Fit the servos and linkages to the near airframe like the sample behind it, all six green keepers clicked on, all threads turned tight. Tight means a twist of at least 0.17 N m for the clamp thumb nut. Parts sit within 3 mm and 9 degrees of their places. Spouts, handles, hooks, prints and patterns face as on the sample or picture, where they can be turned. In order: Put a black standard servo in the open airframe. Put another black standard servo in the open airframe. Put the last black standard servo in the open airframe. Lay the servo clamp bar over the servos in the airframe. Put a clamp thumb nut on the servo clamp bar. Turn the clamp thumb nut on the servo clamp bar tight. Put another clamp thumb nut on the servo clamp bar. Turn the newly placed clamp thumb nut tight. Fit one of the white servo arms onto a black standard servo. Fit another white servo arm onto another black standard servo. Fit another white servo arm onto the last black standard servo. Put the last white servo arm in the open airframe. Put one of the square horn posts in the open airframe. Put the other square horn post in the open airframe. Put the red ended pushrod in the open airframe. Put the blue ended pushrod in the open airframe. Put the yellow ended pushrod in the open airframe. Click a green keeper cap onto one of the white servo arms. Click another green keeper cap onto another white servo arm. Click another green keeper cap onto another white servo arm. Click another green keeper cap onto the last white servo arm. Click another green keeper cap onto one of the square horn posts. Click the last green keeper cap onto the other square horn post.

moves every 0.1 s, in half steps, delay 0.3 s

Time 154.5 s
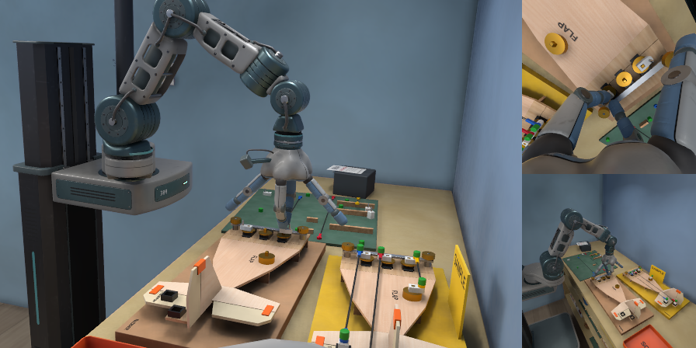C514 R516590516500600500529500596001t500491658i624500639m500511658r376500638e458486535

R500512500i497500502m500494497r503500502
R500514500t500507496m500492495r503500503
R501518502t500508496i495500504m500491495r505500504
R500520503i494500505r507500505
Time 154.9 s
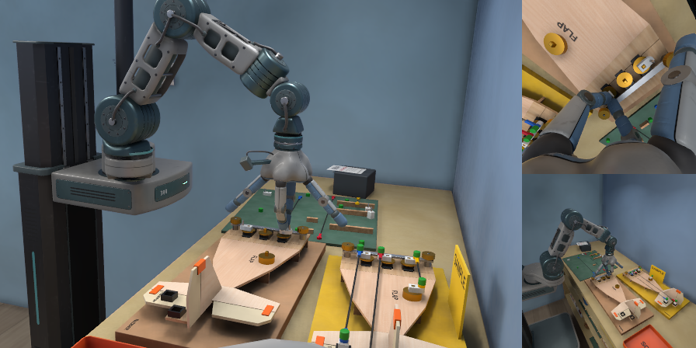C514 R516591516500600500529500596000t500493658i624500639m500509658r376500639e458486535

R500522503r507500505
R500528503i494500504r507500505
R498532501i493500505
R498536501r504500503
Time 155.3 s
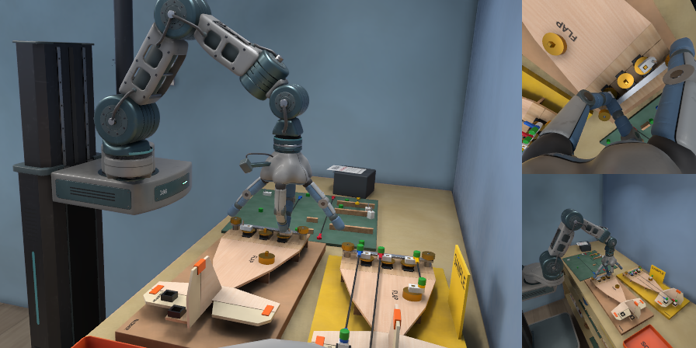C514 R516592516501600500529500596000t500494658i618500643m500506656r383500644e459486535

hold
Rr503500502
hold
hold
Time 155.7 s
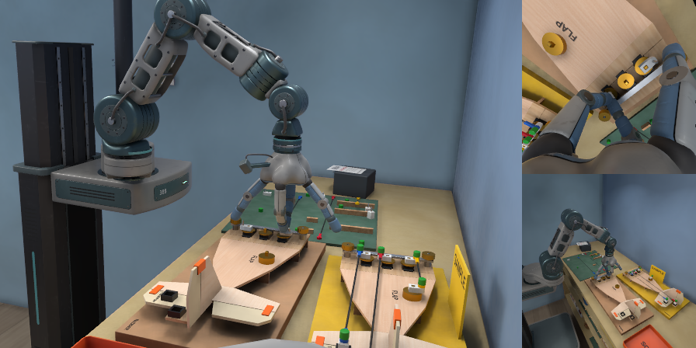C514 R516592516501600499529500596000t500495657i611500648m500507657r389500648e459486534

R500512503t500505498i501500500m500493497r499500500
R500492503t500500499i506500496m500498499r493500495
R498480501t500488500i512500491m500511501r488500491
R500476500t500484501i509500493m500515501r488500490
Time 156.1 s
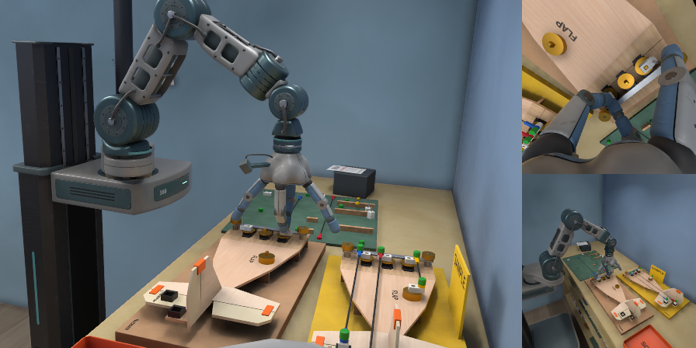C514 R516592516501600499529500596000t500495657i610500649m500507657r391500649e459486535

R500484500i506500494r491500492
Ri505500495r495500496
Rt500498500
hold
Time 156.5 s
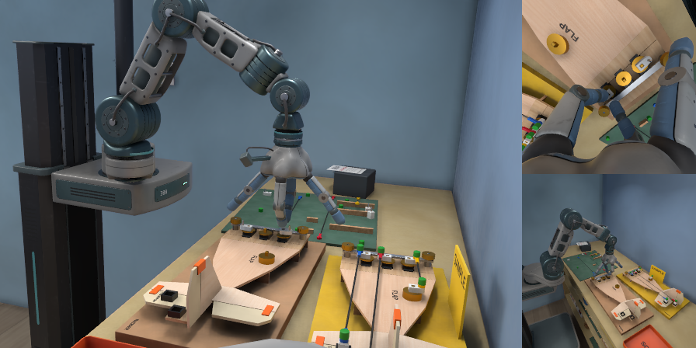C514 R516588516500600500529500596014t500483657i620500642m500516657r379500641e457485535

Rt500505500m500496500
R499504498
R498508497t500505500m500496500
R499508498t500505500m500495500
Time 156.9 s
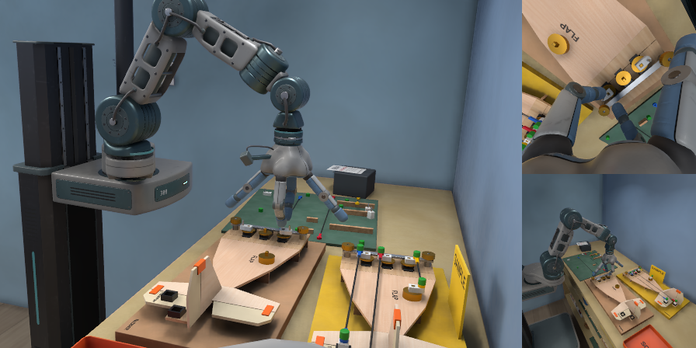C514 R516588516500600500529500596021t500480657i624500638m500521657r376500638e457485535

R500508500t500505500
R500506500t500505500m500495500
R500504500t500506500m500495500
R500502500t500505500m500495500
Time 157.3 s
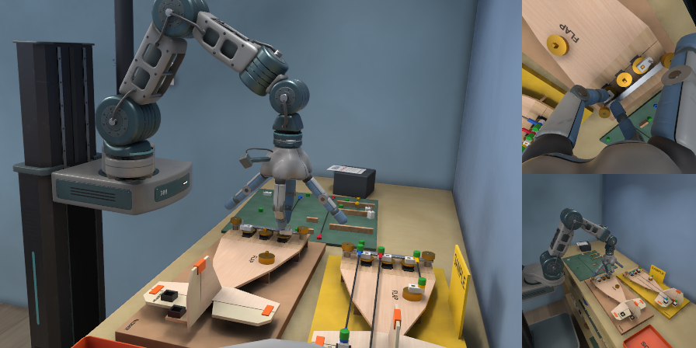C514 R515589516500600500529500596009t500487658i624500638m500515657r376500638e457485535

Rm500495500
Rm500495500
Rt500504498i499500500m500495498
Ri497500502m500494497r503500503
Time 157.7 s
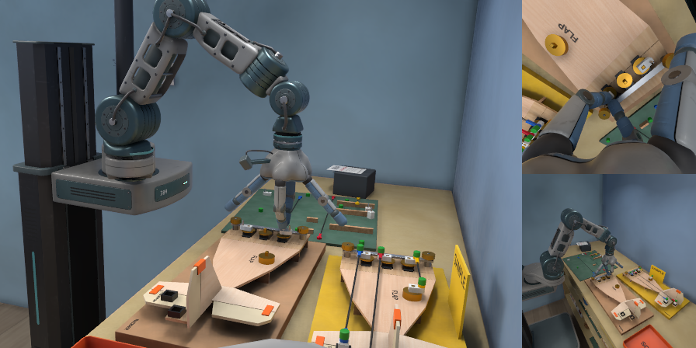C514 R515590516500600500529500596000t500493658i624500638m500510658r376500638e458486535

R499504498i495500504m500495497r504500504
R499510498t500504498r505500504
R500512497i496500503m500495497r504500503
R500514497i496500503r503500503
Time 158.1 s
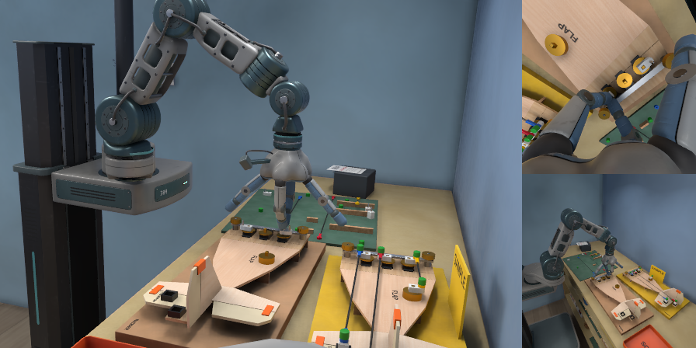C514 R515590516500600500529500596000t500493658i622500639m500509658r377500639e458486535

R500516497i496500503r506500505
R499518498t500505497m500493496
R499522498t500508496i497500503m500488494r503500502
R499524498t500508495i495500504m500487493r502500501
